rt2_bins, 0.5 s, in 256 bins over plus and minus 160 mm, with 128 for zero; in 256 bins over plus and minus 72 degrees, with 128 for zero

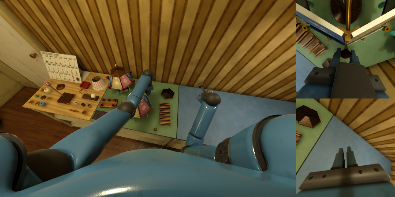R 489 -432 275, 60 -32 -74, 29 -77 57, 13. L 626 -32 156, 1 1 -100, 82 57 1, 31. Base. Camera 100 -4 884, 54 -3 -84, -6 -100 0

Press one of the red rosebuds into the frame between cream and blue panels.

0 128 128 128 128 128 128 220 130 128 116 127 129 128 193 128 128 128
